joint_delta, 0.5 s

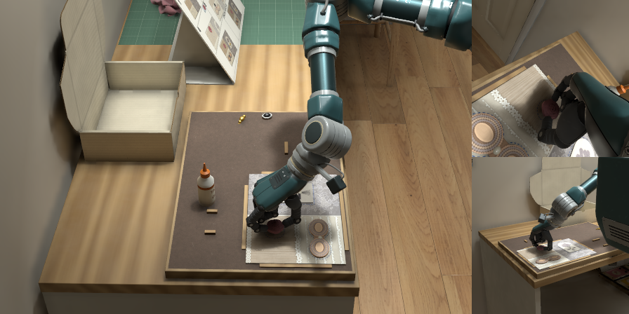R joints 97 22 -120 114 -138 59 -85, 492 49 812, 0 -1 -100, 95 30 0, 17, tips 17 24 106, 17 68 108, 6 44 65, -10 42 57, -22 42 52. Torso joints 630. Base. Camera 507 1067 1833, 4 -77 -63, -100 -3 -3

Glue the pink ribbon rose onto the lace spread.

R487504496497482493506485t500502499i501496499m500500500r500500500l500500500 B500500500
